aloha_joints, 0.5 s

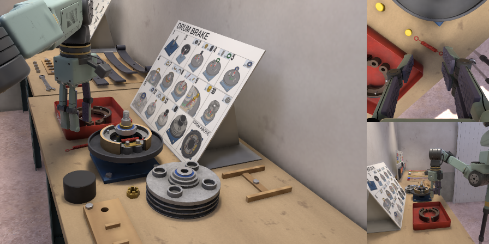R joints 50 109 -68 134 -61 91 116, 509 124 75, 0 0 -100, -47 -88 0, 46. Torso joints 567. Base. Camera 672 -670 410, 9 92 -39, 100 -7 7
[0.871, 1.908, -1.194, 2.339, -1.070, 1.588, 2.032, 0.39, 0.567, 0.000, 0.000, 0.000]

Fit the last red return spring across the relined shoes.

[0.877, 1.936, -1.309, 2.388, -1.134, 1.474, 2.583, 0.39, 0.568, 0.000, 0.000, 0.000]
